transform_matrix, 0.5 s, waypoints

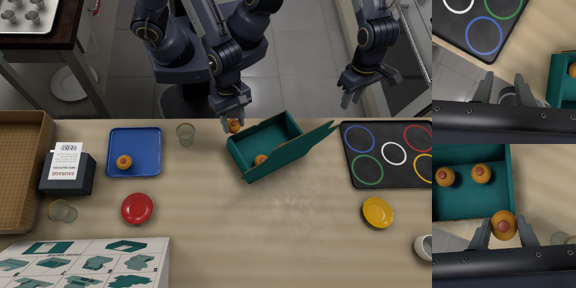R 480 -60 113, 40 6 -92, 16 -99 1, 41. L 531 290 153, 26 4 -97, 14 -99 0, 34. Base. Camera 834 -274 875, -37 17 -91, 32 94 5
right matrix: 0.904 0.159 0.398 0.480 0.148 -0.987 0.058 -0.060 0.402 0.006 -0.916 0.113; gripper: 0.041
left matrix: 0.957 0.135 0.256 0.531 0.130 -0.991 0.039 0.290 0.259 -0.004 -0.966 0.153; gripper: 0.034
base: 0.000 0.000 0.000

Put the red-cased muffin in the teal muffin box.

right matrix: 0.902 0.161 0.401 0.514 0.147 -0.987 0.066 0.066 0.406 0.000 -0.914 0.094; gripper: 0.039
left matrix: 0.957 0.135 0.256 0.531 0.130 -0.991 0.038 0.291 0.259 -0.003 -0.966 0.153
